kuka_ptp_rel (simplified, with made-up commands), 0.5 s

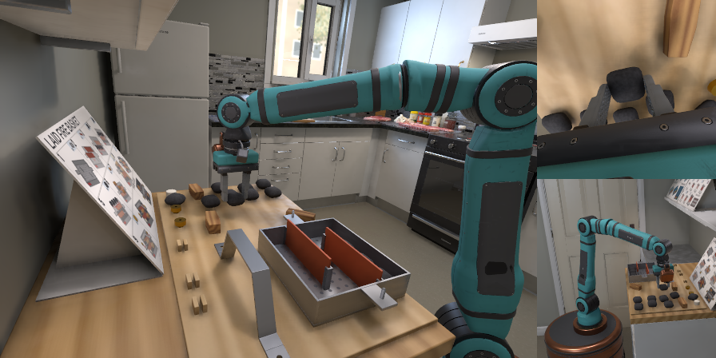R joints 27 5 98 0 77 47, 640 -291 62, 0 0 -100, 96 29 0, 47. Camera 716 420 355, -22 -92 -32, -98 20 7

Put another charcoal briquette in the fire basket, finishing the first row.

PTP_REL {A1 -6.32, A2 -7.32, A3 4.81, A4 -4.28, A5 9.52, A6 8.28}
GRIP(45.4)
